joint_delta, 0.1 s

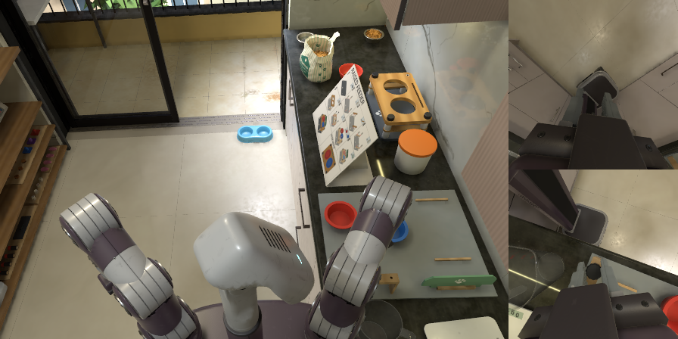R joints 33 10 44 106 16 44 -167, 263 -272 141, -22 37 -90, 86 51 -1, 28. L joints 45 8 32 126 1 15 -6, 242 366 144, 0 0 -100, 64 -77 0, 36. Torso joints 789. Base. Camera -255 -31 1260, 64 1 -77, -3 -100 -4

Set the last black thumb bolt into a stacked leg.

R500448459523484569524472 L500500500500501500499500 B500500500
